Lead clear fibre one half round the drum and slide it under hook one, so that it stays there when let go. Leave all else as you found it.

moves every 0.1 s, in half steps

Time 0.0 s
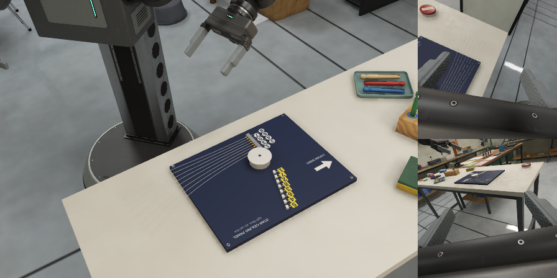C544 R342652482589507455455499411110e256679562 L487636456437550440431500572110e545612560

L500500500500500500462
L513508494503498497500
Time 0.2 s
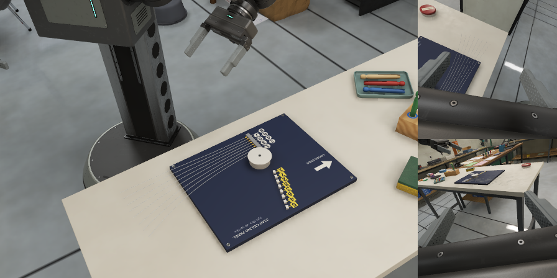C544 R342652482589507455455499411110e256679562 L487636455437550440431500572106e545612560

L531520486507496492460
L545536479511494487460
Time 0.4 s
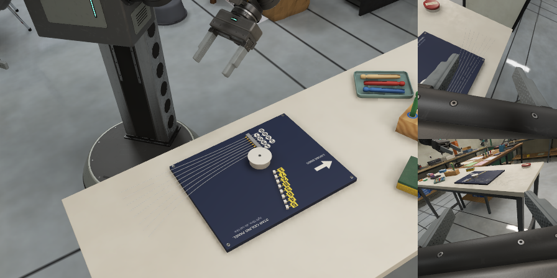C544 R342652482589507455454499411110e256679562 L491639454440554441430500571077e545610559

L548548476514492486460
L545552479514492486460
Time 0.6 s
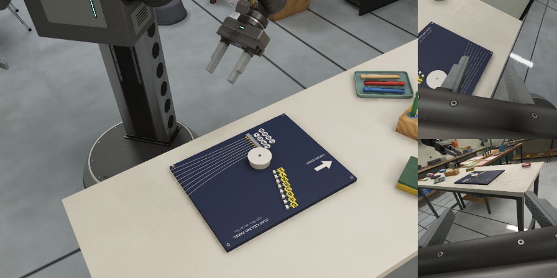C544 R342652482589507455454499411110e256679562 L496644451445560442428500569048e546608556

L536548486511494487460
L523532492507496492500
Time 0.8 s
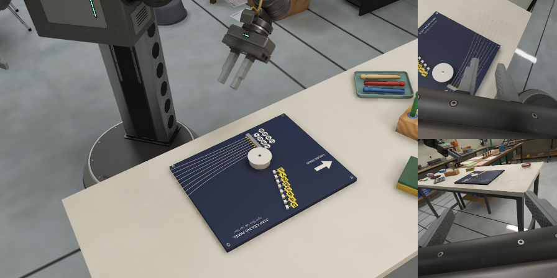C544 R342652482589507455455499411110e256679562 L500649450448564444426500568019e546607553

L510514497
hold
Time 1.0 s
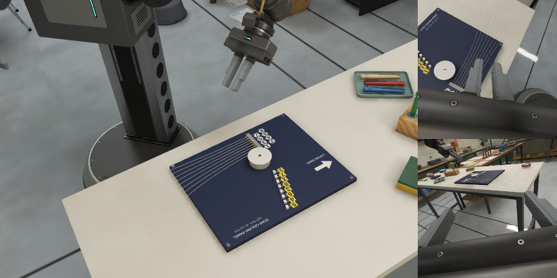C544 R342652482589507455455499411110e256679562 L500650449449565444426500567015e546606552

hold
hold
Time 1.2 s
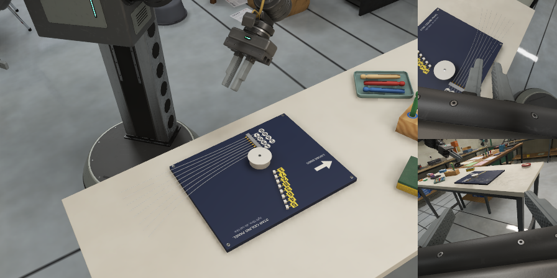C544 R342652482589507455455499411110e256679562 L500650450449565444426500567015e546606552

L485514477
L471530454
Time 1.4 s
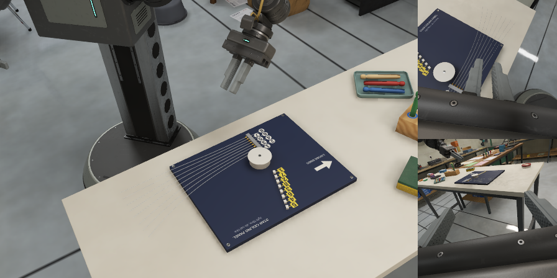C544 R342652483589507455455498411110e256679562 L498651447449565444426500567015e546607550

L459542435
L455546429
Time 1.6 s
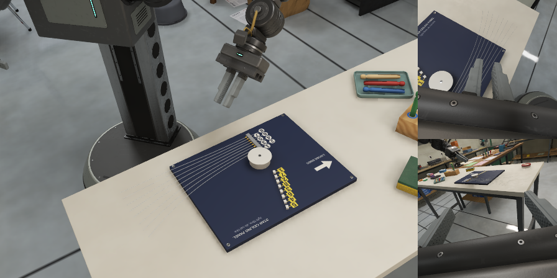C544 R342652482589507454454499411110e256679562 L494656440449565444426500567015e547609542

L452548425501498498500
L450552425
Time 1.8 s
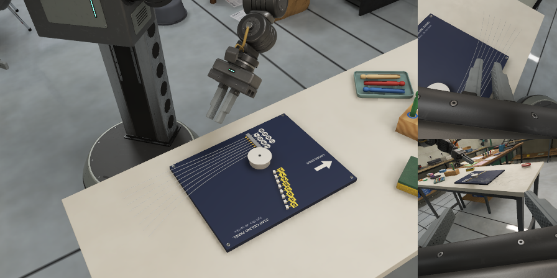C544 R342652482589507454454499411110e256679562 L489661432449566444426500567015e547611532

L449554422
L451556421
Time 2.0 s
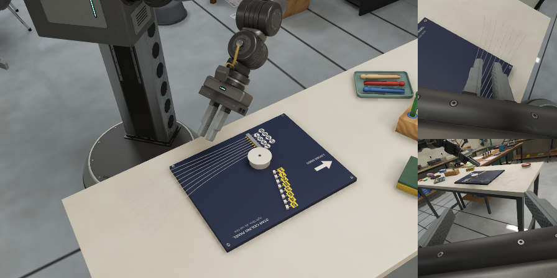C544 R342652482589507454454499411110e256679562 L483667424449566444426500567015e545615522

L451556421
L452558425
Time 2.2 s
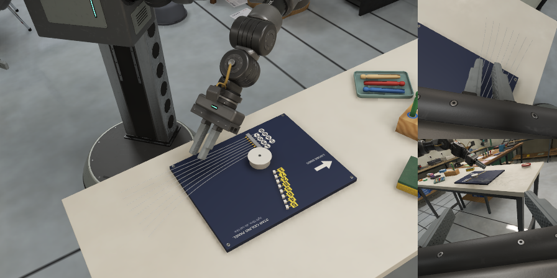C544 R342652482589507454454499411110e256679562 L478673416449566444426500567015e543620512

L455556429
L457554434
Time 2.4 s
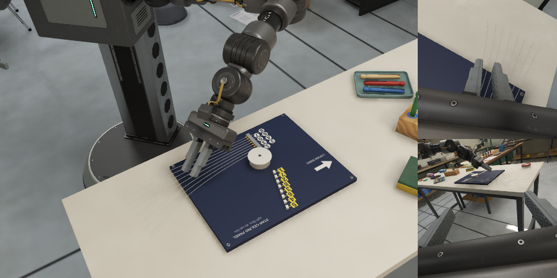C544 R342652482589507454454499411110e256679562 L473679408449566444426500567015e540624503

L462548442
L469544452
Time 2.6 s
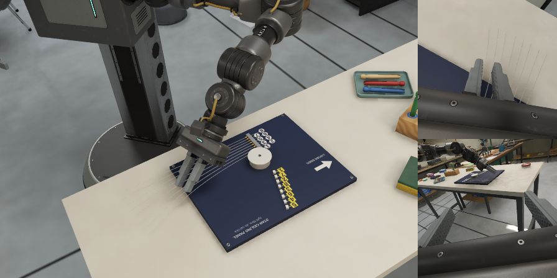C544 R342652482589507454454499411110e256679562 L470684403449566444426500567015e536629497

L476538463
L481532471
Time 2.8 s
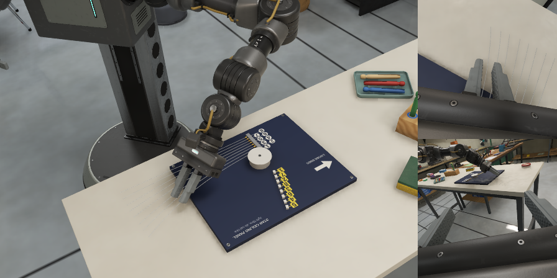C544 R342652482589507455454499411110e256679562 L467688399449566444426500567015e533632492

L486526480
L491520486e491502486
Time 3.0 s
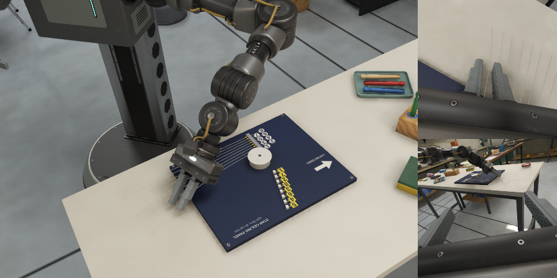C544 R342652482589507455454499411110e256679562 L466691397449566444426500567015e532634490

L496510494e495498492
hold
